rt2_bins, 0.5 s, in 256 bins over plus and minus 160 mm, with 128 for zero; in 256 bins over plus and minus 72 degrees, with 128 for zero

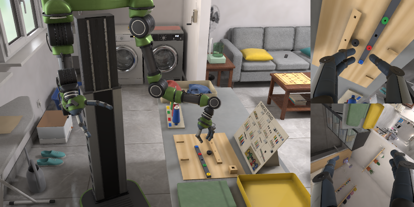R 540 -169 1293, 62 61 -50, -20 73 65, 126, tips 0 -75 146, 12 74 147, -12 74 147. L 387 488 925, 2 8 -100, 7 -99 -8, 32, tips 0 25 146, 12 -24 146, -12 -24 146. Base. Camera 1660 -400 1932, -82 36 -45, 41 91 0

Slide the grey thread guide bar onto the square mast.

0 128 128 128 128 128 128 0 128 128 128 128 128 128 128 128 128 157 103 100 122 130 99 190 128 128 128 128 128 128 128 128 128 128 128 128
